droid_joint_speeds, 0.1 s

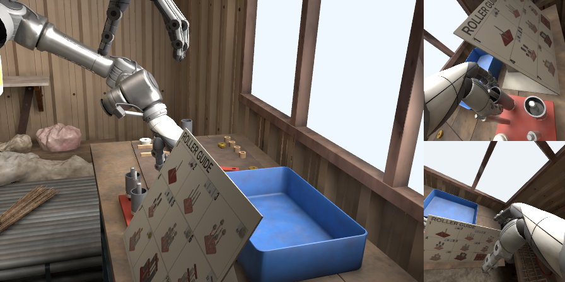R joints 66 82 -28 98 -101 91 -147, 596 -373 470, 0 0 -100, 100 -7 0, 104, tips 9 -10 133, 25 112 135, 7 113 135, -11 113 131. L joints 60 23 -70 103 32 -73 60, 617 -94 121, 0 0 -100, -86 51 0, 40, tips 14 -22 134, 26 -78 135, 7 -78 135, -11 -46 60. Torso joints 782. Base. Camera 715 -1088 569, 0 94 -33, 100 1 4

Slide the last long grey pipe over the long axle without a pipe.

[0.00, 0.00, 0.00, 0.00, 0.00, 0.00, 0.00, 0.00, 0.000, 0.000, 0.000, 0.000, 0.000, 0.000, 0.000, 0.000, 0.000, 0.000, 0.000, 0.000, 0.00, 0.00, 0.00, 0.00, 0.00, 0.00, 0.00, 0.51, 0.000, 0.000, 0.000, 0.000, 0.000, 0.000, 0.000, 0.000, 0.000, 0.000, -0.010, 0.011, 0.000, 0.000, 0.000, 0.00]
